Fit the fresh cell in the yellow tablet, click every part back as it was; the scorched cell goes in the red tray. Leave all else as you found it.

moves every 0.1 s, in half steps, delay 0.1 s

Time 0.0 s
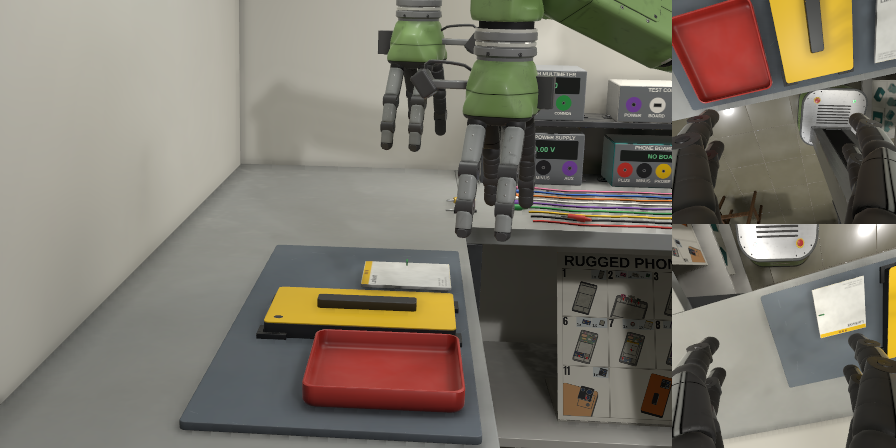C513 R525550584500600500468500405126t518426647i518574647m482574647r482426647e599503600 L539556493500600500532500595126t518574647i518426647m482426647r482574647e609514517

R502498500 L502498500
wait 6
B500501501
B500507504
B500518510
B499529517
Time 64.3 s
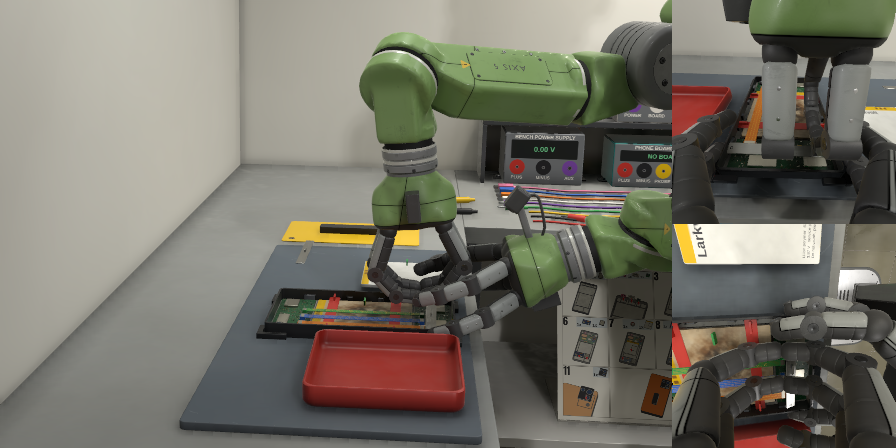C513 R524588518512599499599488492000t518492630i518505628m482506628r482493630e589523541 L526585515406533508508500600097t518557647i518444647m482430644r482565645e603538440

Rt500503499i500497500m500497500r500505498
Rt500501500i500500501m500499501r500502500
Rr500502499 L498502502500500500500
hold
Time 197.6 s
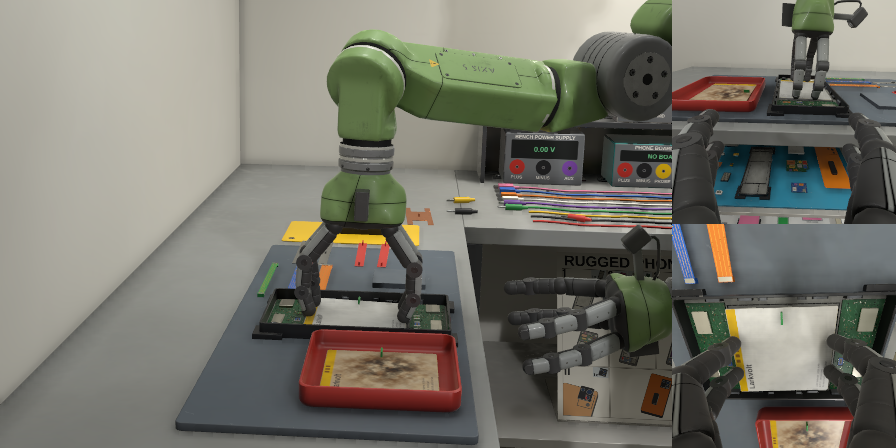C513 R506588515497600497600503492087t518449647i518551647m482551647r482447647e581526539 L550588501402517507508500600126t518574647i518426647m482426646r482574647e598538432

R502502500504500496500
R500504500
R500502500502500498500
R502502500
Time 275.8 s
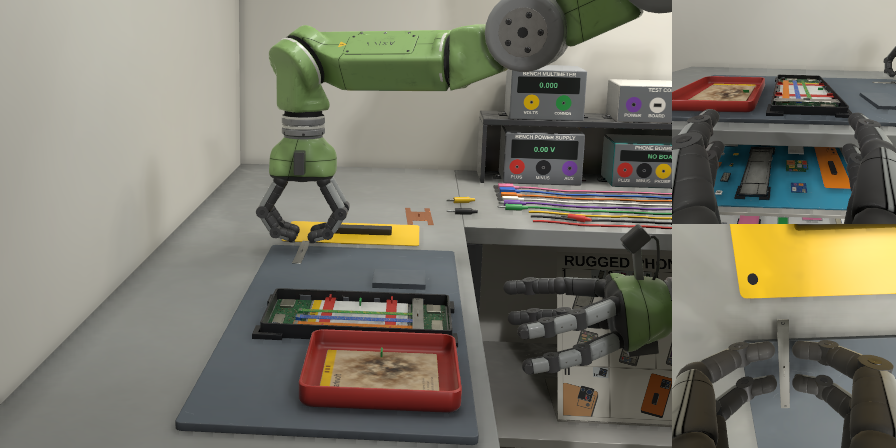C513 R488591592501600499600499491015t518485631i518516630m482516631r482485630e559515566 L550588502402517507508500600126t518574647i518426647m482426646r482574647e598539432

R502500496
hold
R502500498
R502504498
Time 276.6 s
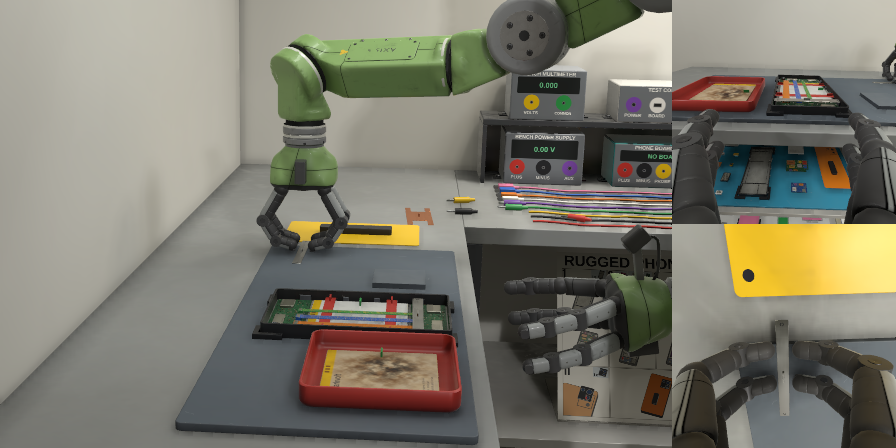C513 R488594591500600500600500491015t518485631i518516630m482516631r482485630e559516565 L550588502402517507508500600126t518574647i518426647m482426646r482574647e598539432

hold
hold
R502506498t500503501i500498501m500497501r500502501
Rt500505500i500496500m500495500r500504500
Ri500495500r500505500
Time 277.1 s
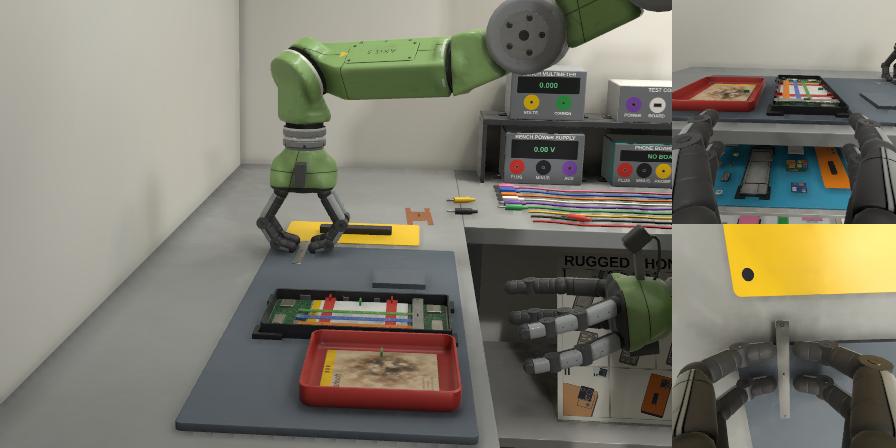C513 R488594591500600500600500491013t518486631i518515631m482516631r482486630e559516565 L550588501402516507508500600126t518574647i518426647m482426646r482574647e598539432

Rt500504500i500495500m500495500r500505500
Ri500495500m500495500r500505500
Rt500498500i500500501m500498500r500502500
R504502498t500500499i500497498m500497498r500503498
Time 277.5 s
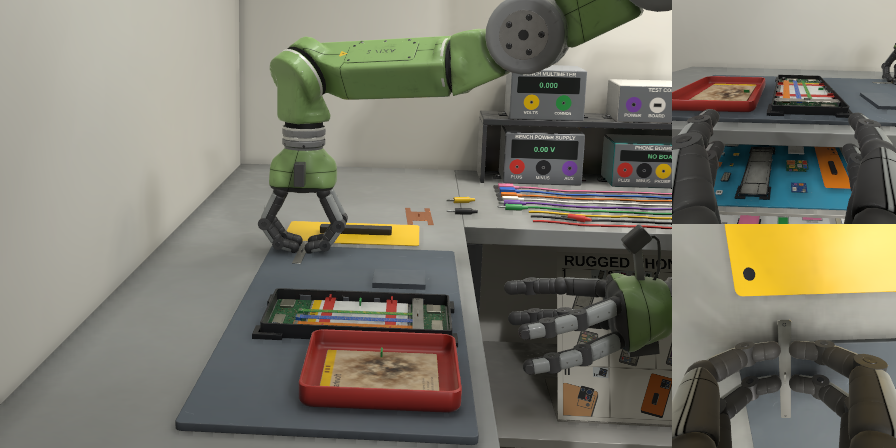C513 R488594591500600500600500491007t518490631i518512631m482512631r482489631e559516565 L550588501402516507508500600126t518574647i518426647m482426646r482574647e598539432

R504496498t500502498i500495497m500495497r500505497
R504488498
R504480498
R502468488
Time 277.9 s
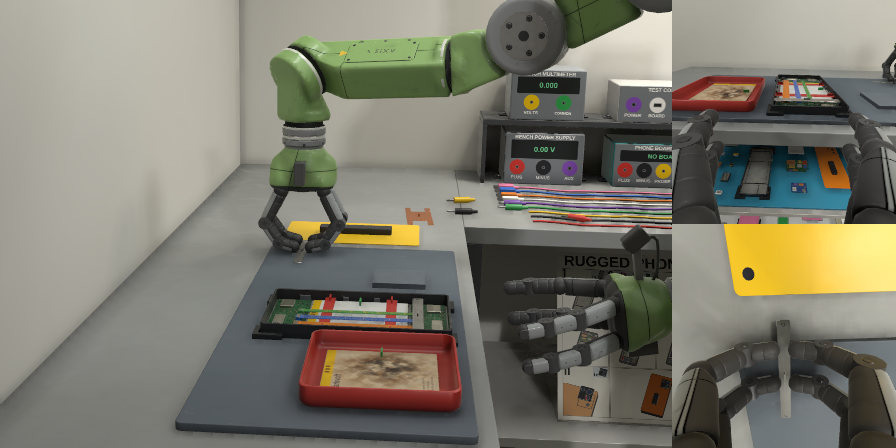C513 R488593591500600500600500491007t518489630i518512630m482512631r482489631e559516565 L549588502402517507508500600126t518574647i518426647m482426646r482574647e598539432

R503460472
R503470438500500502500
R502484406500500504500
R502494386498500504500
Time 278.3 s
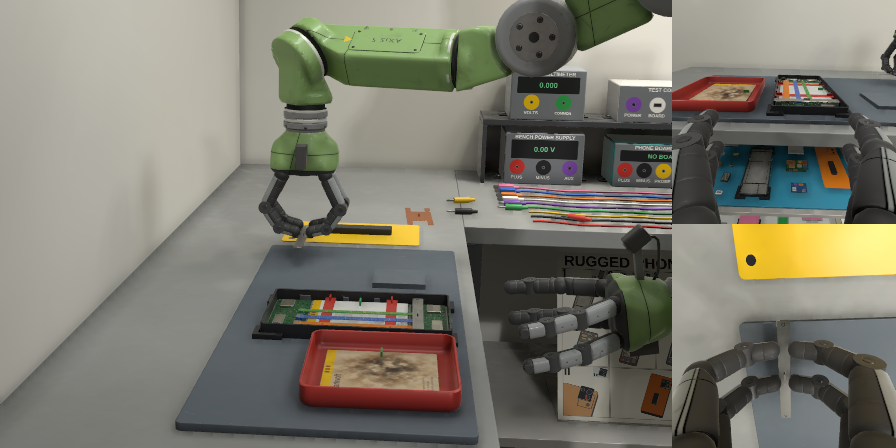C513 R488587585499600500600501491007t518489630i518512630m482512631r482489631e562517562 L550588502402516507508500600126t518574647i518426647m482426646r482574647e598539432

R503496382498498504500
R505498380498498504500
R505500380498500504500
R505500382498500506500
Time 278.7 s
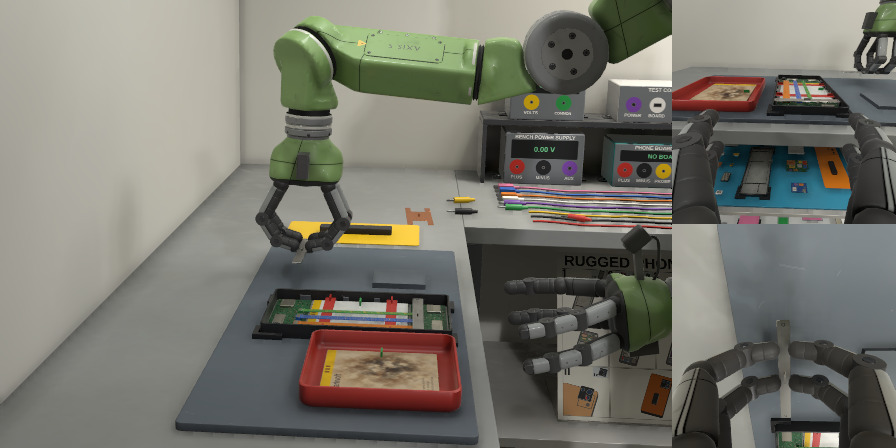C513 R489586561496600500600504492007t518489630i518512630m482512631r482489631e568521552 L550588501402517507508500600126t518574647i518426647m482426646r482574647e598539432

R503498384498500506500
R502498390496500504500
R502500396496500504500
R504502412
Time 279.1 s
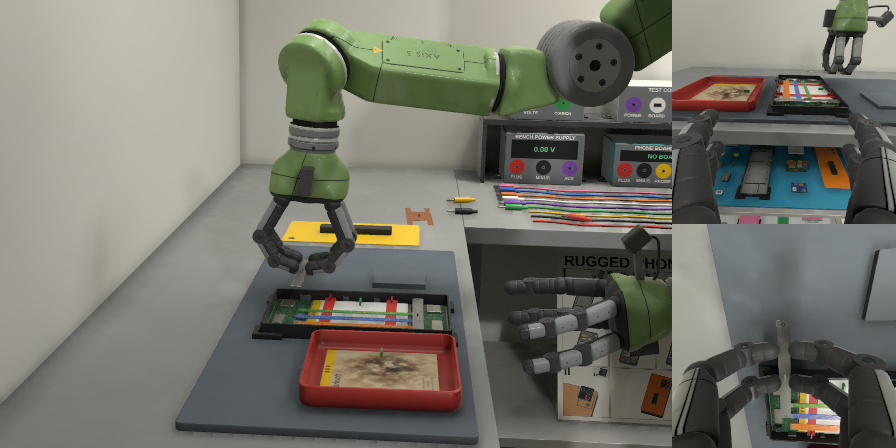C513 R489586537493600499599507492007t518489630i518512630m482512631r482489631e571523544 L550588501402516507508500600126t518574647i518426647m482426646r482574647e598539432

R504506430498498502500
R501508454
R503512474498500502500
R502508490
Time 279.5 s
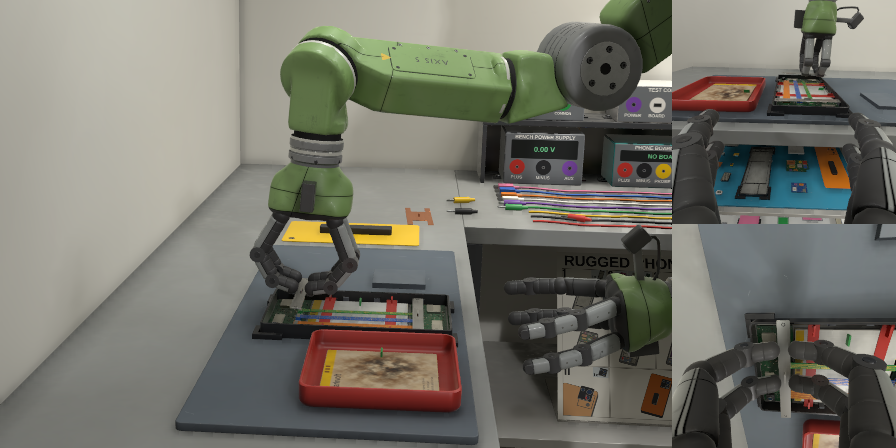C513 R490587521491600498599508492007t518489630i518512630m482512631r482489631e571523539 L550588501402517507508500600126t518574647i518426647m482426646r482574647e598539432

hold
hold
hold
R500502500
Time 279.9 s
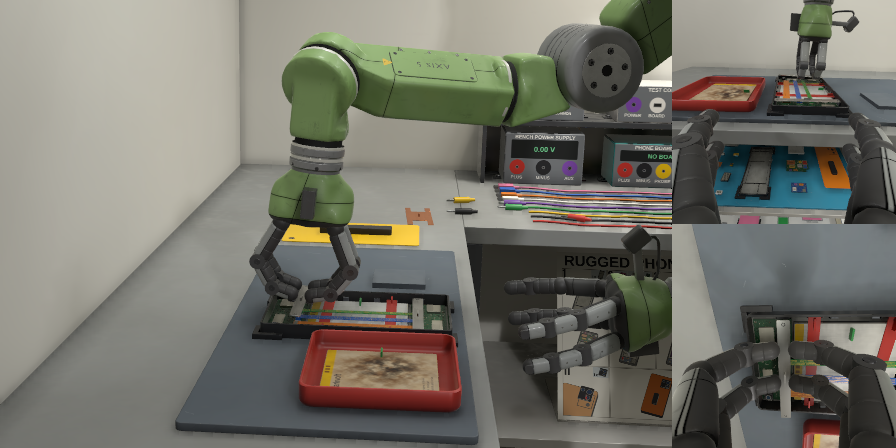C513 R490589520491600497599509492007t518489630i518512630m482512631r482489631e571524538 L550588501402517507508500600126t518574647i518426647m482426646r482574647e598539432

R500504500
R500506500
R502506500
hold
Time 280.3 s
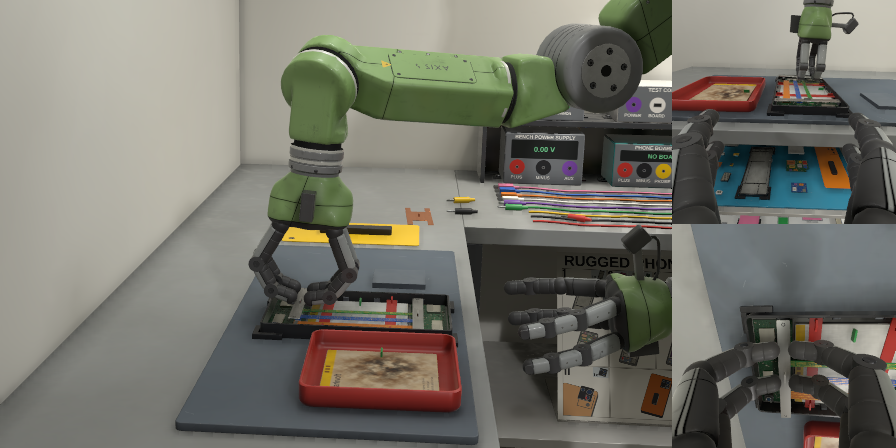C513 R489590520491600497599509492007t518489630i518512630m482512631r482489631e571524538 L550588501402517507508500600126t518574647i518426647m482426646r482574647e598539432

R502500502
hold
R502500504
hold
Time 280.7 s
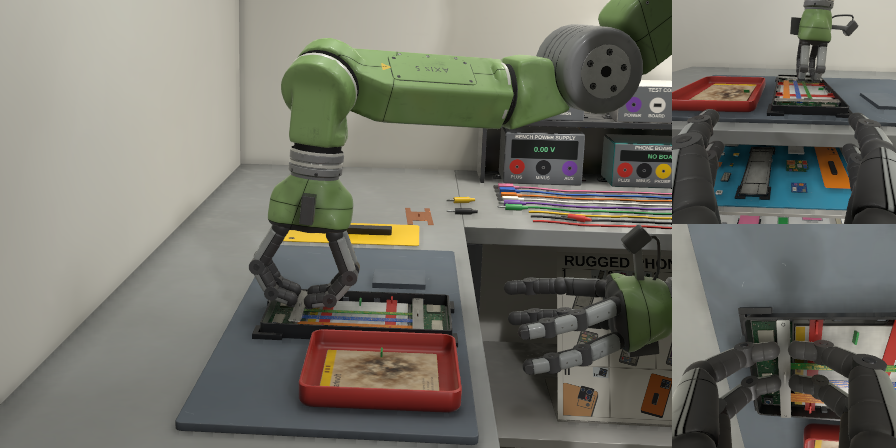C513 R489590520491600497599509492007t518489630i518512630m482512631r482489631e571524538 L550588501402517507508500600126t518574647i518426647m482426646r482574647e598539432

R502502502
R502502500502500500500
R502502500
R502500500502500500500
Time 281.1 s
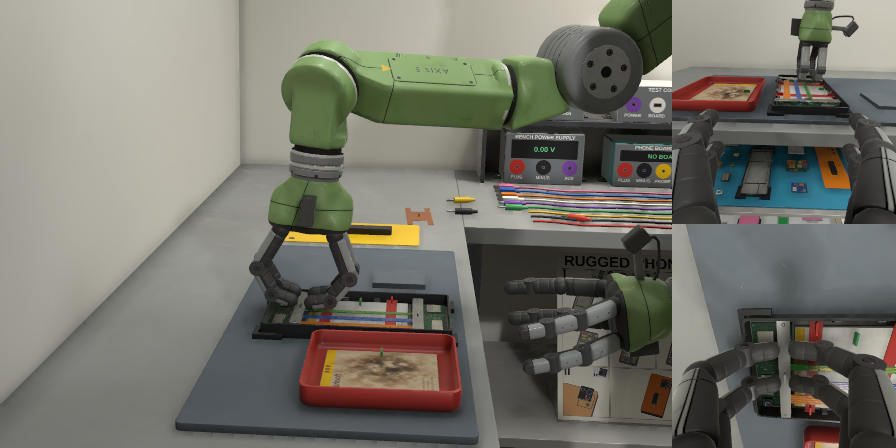C513 R489591520491600498599509492007t518489630i518512630m482512630r482489631e571524538 L550588501402517507508500600126t518574647i518426647m482426646r482574647e598539432

R502498500504500500500
R502500500
R500502500502500500500
hold
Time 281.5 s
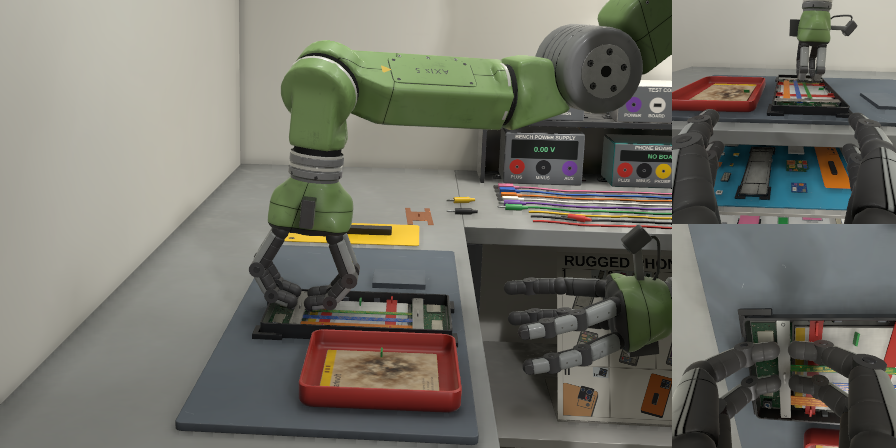C513 R489591520491600500599509492007t518489630i518512630m482512630r482489631e570524538 L550588501402517507508500600126t518574647i518426647m482426646r482574647e598539432

R502502500
hold
hold
hold
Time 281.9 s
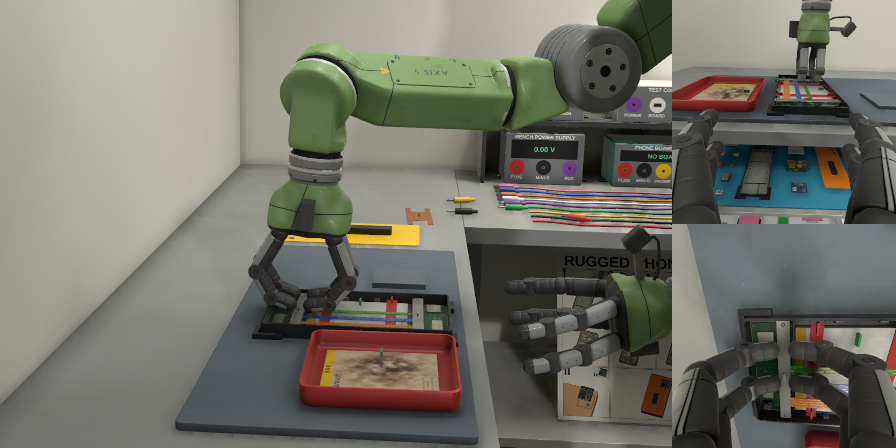C513 R489591520491600500599509492007t518489631i518512630m482512630r482489631e570524538 L550588501402517507508500600126t518574647i518426647m482426646r482574647e598539432

Rt500501499i500498499m500498499r500503498
Rt500501500i500499500m500499500r500501500
R502498500t500499500i500501500m500501500r500499500
Rt500498500i500502500m500502500r500498500
R502496500t500497500i500503500m500503500r500497500
R502494500t500497500i500503500m500503500r500496500
R502492500
R502492500
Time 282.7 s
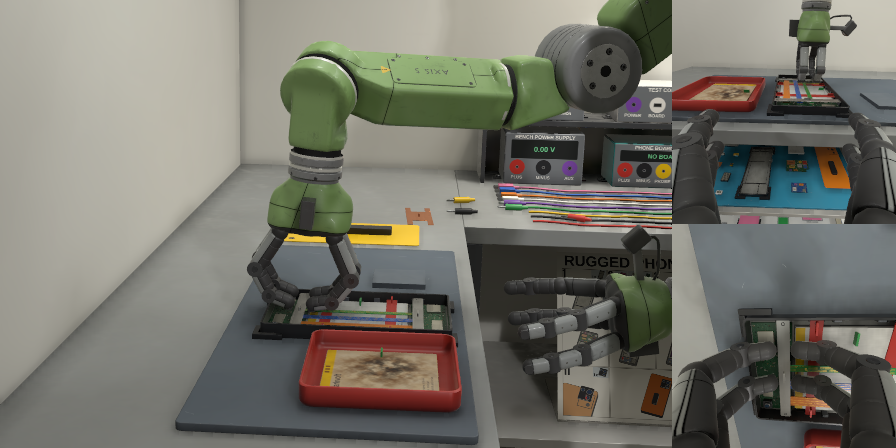C513 R489591520491600500599509492013t518486631i518514630m482514630r482485631e570524538 L550588501402517507508500600126t518574647i518426647m482426646r482574647e598539432

Rt500499500
hold
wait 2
R500500484t500505500i500496500m500495500r500506499
R501500472502500500500
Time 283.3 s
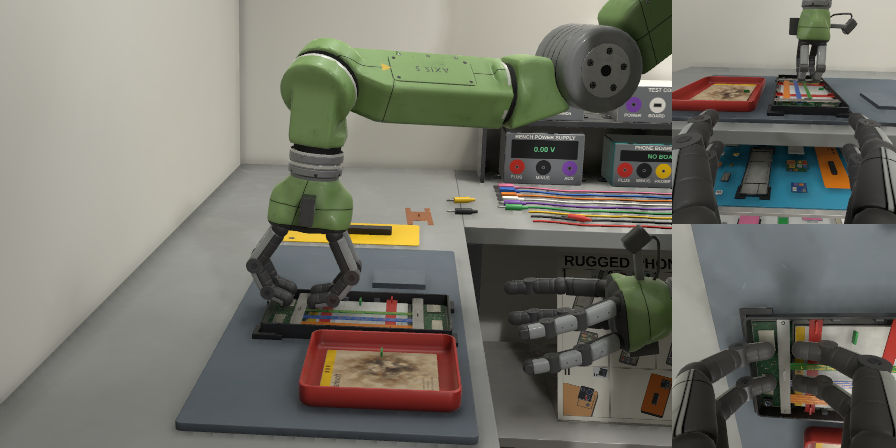C513 R489590520491600500599509492015t518485630i518515630m482515630r482484631e570524538 L550588501402517507508500600126t518574647i518426647m482426646r482574647e598539432

R500500478t500505500i500496500m500495500
Rt500504500i500496500m500495500r500505500
R502502500t500503500i500496500m500495500r500505500
R502506500t500503500i500496500m500495500r500505500
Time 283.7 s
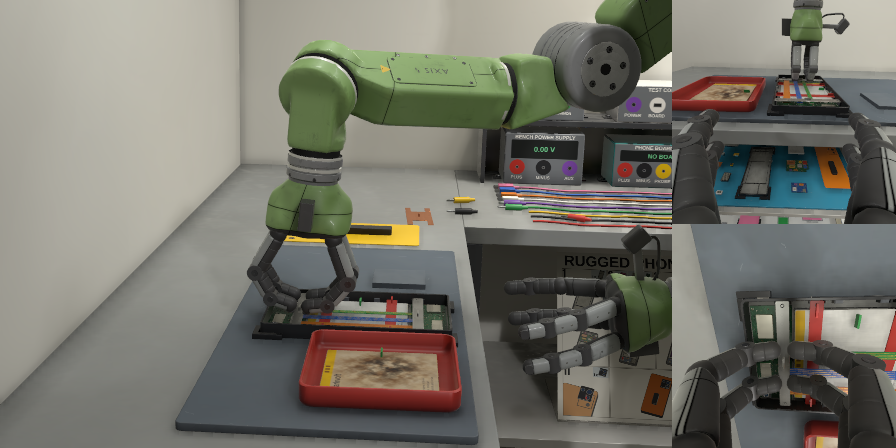C513 R489590516491600501599509492004t518491631i518511630m482509630r482491630e569523536 L550588501402517507508500600126t518574647i518426647m482426646r482574647e598539432

R502510500t500504500i500495500r500504500
R502510500t500501499i500497499m500497498r500503498
R504516502t500509493i500485490m500485490r500515489
R504522502t500517486i500474479m500474479r500526478
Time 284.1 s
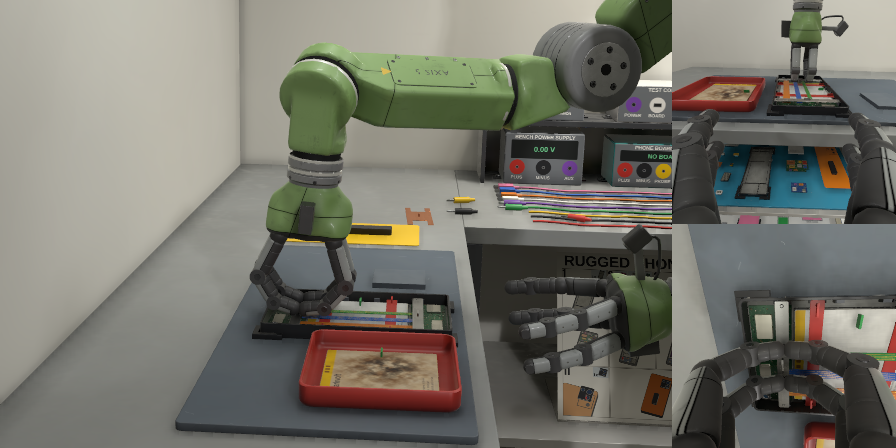C513 R489591516491600501599509492000t518494631i518507630m482507630r482494631e569523536 L550588501402516507508500600126t518574647i518426647m482426646r482574647e598539432

R502526502t500521483i500470473m500469472r500531471
R502528504500500498500m500469473
R502530504r500531473
R504534504
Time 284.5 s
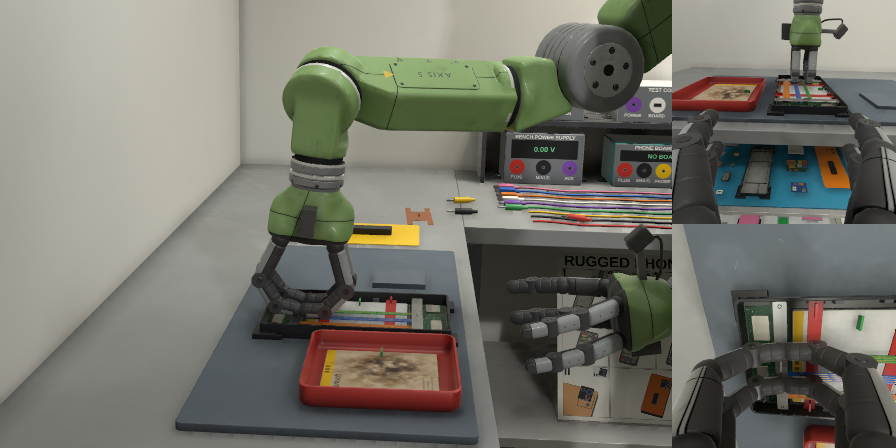C513 R490592516490599500599510492000t518496628i518506628m482506628r482495628e569524536 L550588501402516507508500600126t518574647i518426647m482426646r482574647e598539432

hold
R504530504
R502516502t500519485
R500502502
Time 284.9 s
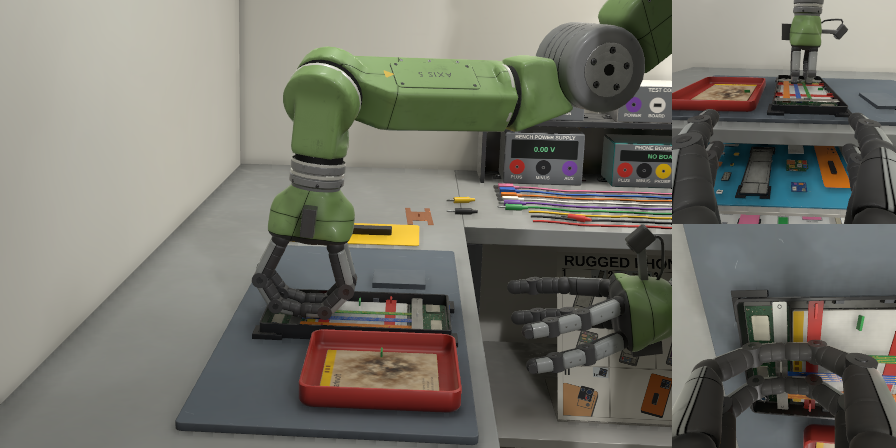C513 R490592516490599500599510492000t518496628i518506628m482506628r482495628e569524536 L551588501402516507508500600126t518574647i518426647m482426646r482574647e598539432

R500500502
R500500502t500519484r500531472
Rt500519483i500469472r500531471
Ri500469473m500468471
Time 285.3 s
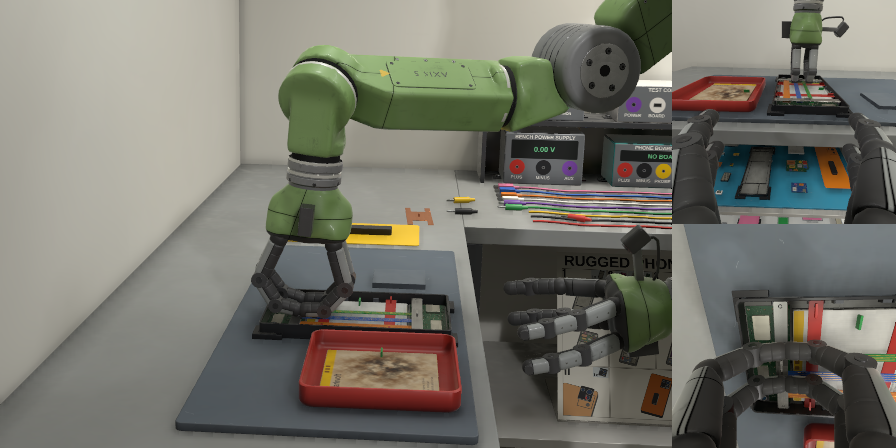C513 R489592516491600500599509492000t518496629i518506629m482506629r482496629e569524536 L550588501402517507508500600126t518574647i518426647m482426646r482574647e598539432

R502498504i500470473m500468471r500530471
R504482510t500510491i500480483m500479482r500520482
R509468524t500491499i500503497m500503496r500496496
R521470558t500476502i500522502m500522501r500477501
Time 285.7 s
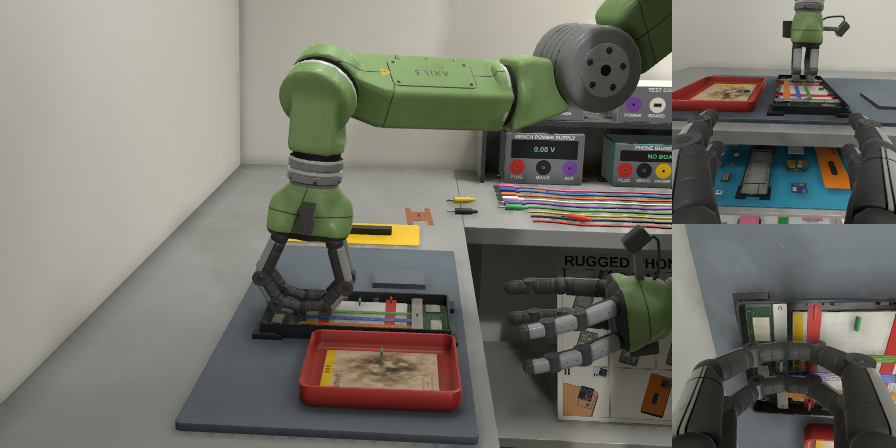C513 R490591517491600501599509492000t518496629i518506629m482505629r482496630e570523536 L550588501402517507508500600126t518574647i518426647m482426646r482574647e598539432

R534482595500500498500t500475504i500526503m500525503r500475502e537502535 Le500502500
R540492613t500483503i500520503m500520503
R539498619500498496500t500494501
R539500619m500503500
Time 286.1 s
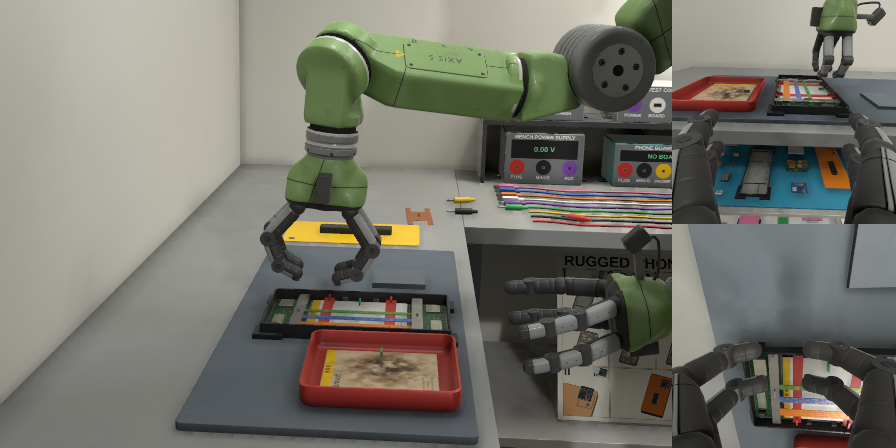C513 R495586534492600500599508492040t518471632i518527630m482527631r482473630e577524543 L550588501402516508508500600126t518574647i518426647m482426646r482574647e598539432

R539500619t500501500r500499500
R541500617502500498500t500501499
R541500617502498496500
R539498617
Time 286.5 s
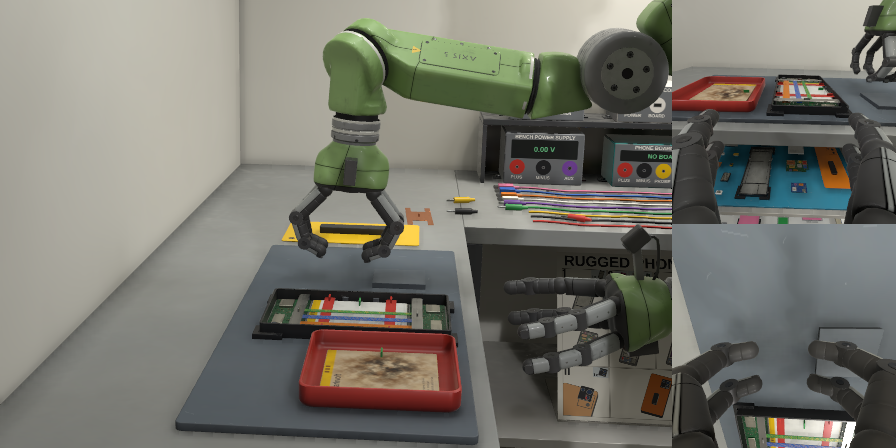C513 R503586559493600500600507493044t518470631i518530631m482530631r482470630e584525550 L550588501402517507508500600126t518574647i518426647m482426646r482574647e598539432

R539500617
R539500619502500498500
R539500619502500496500
R539498617502498496500
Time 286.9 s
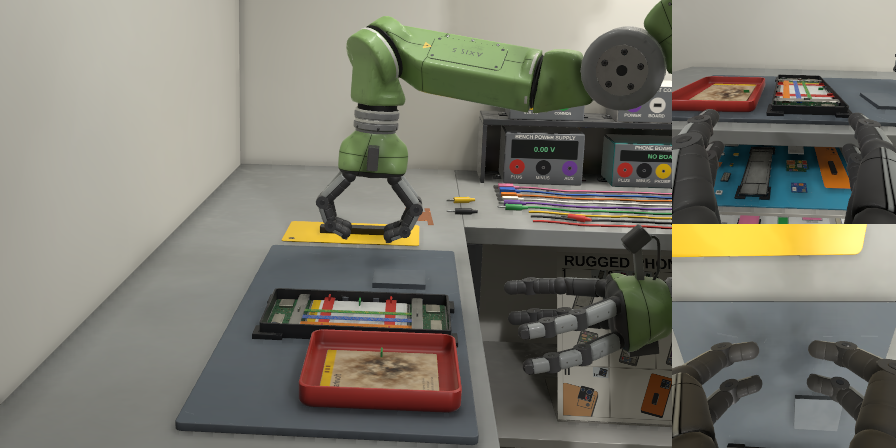C513 R511586584495600500600505494043t518470631i518530631m482530631r482470630e586525556 L550588501402517507508500600126t518574647i518426647m482426646r482574647e598539432

R539498617
R539498617
R539498617500500498500
R541498617500500496500
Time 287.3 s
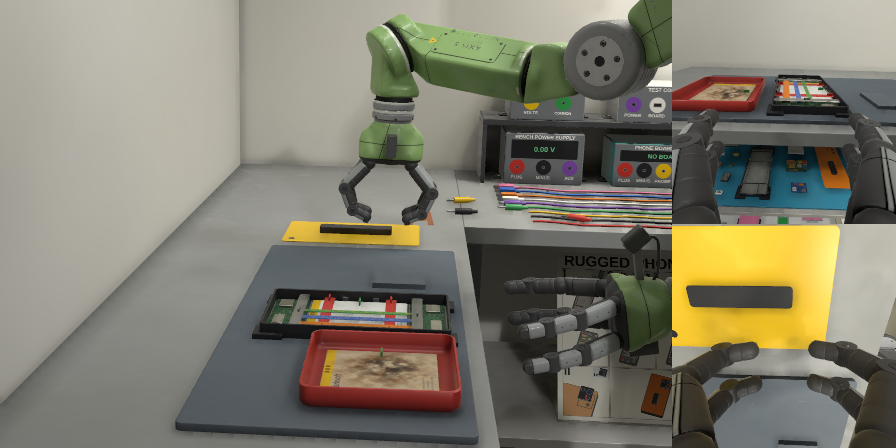C513 R518586609496600500600504495044t518470631i518530631m482530631r482470630e584523564 L550588502402517507508500600126t518574647i518426647m482426646r482574647e598539432

R539498617502498496500
R539498617
R540498615
R540498611502500498500
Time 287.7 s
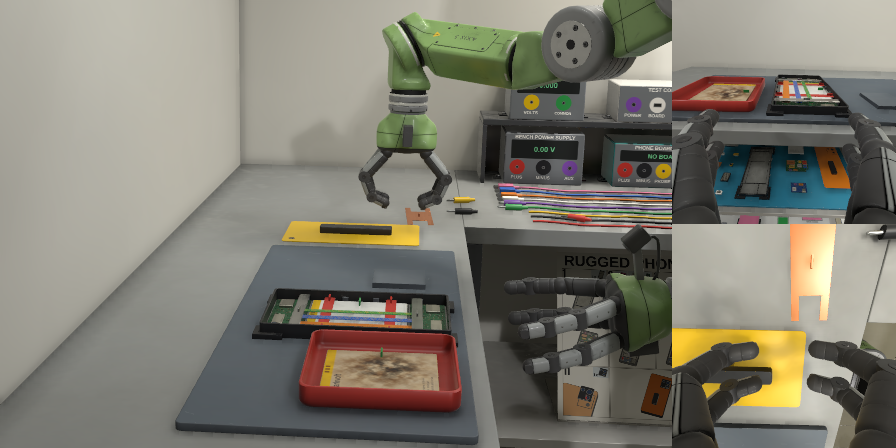C513 R527586637499600499600501496044t518470631i518530631m482530631r482470630e579517582 L550588502402517507508500600126t518574647i518426647m482426646r482574647e598539432

R536502601
R526516577
R517530546
R508534518
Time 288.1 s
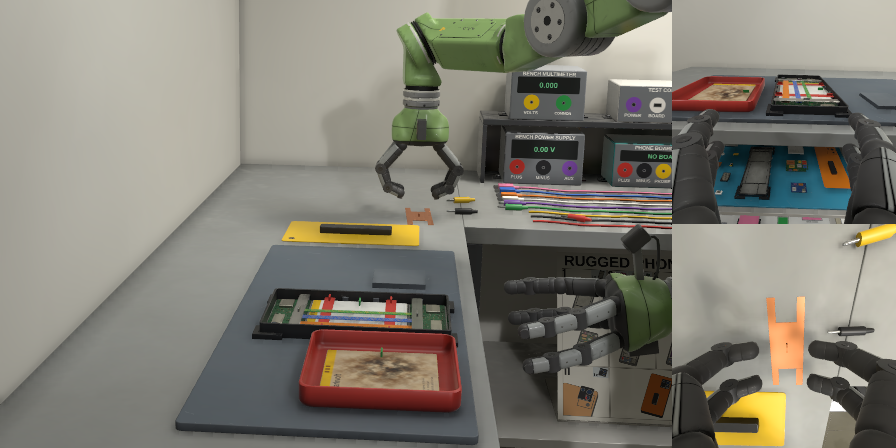C513 R533588655499600499600501496044t518470631i518530631m482530631r482470630e577512593 L550588502402517507508500600126t518574647i518426647m482426646r482574647e598539432

R502526504
R500514498
R500504498502498500500
hold
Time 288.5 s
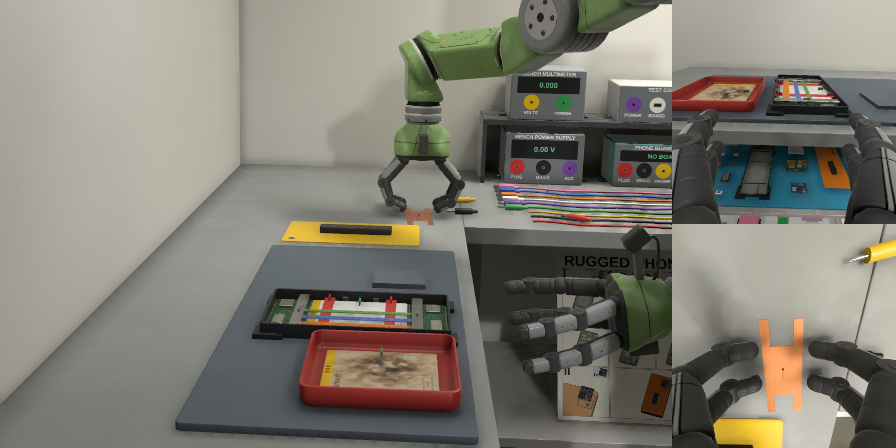C513 R534594658500600500600500496044t518470631i518530631m482530631r482470630e576512596 L550588502402517507508500600126t518574647i518426647m482426646r482574647e598539432

hold
hold
hold
R502496496
hold
